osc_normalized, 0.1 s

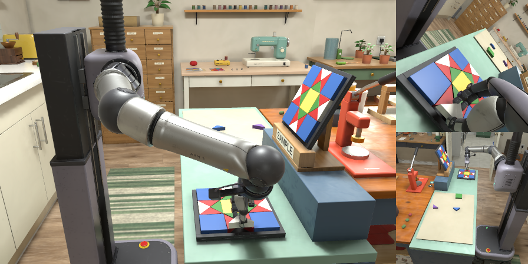R 365 -495 846, 0 0 -100, 0 100 0, 18, tips 12 24 104, 20 54 105, 6 55 105, -9 36 47. Base. Camera 232 -1066 1269, 7 93 -36, 100 -7 0

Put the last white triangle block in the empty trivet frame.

[-0.005, -0.002, -0.009, 0.000, 0.000, 0.000, 0.92, 0.000, 0.000, 0.000, 0.000, 0.000, 0.000, 0.000, 0.000, 0.000, 0.000, 0.000, 0.000, 0.000, 0.000, 0.000]
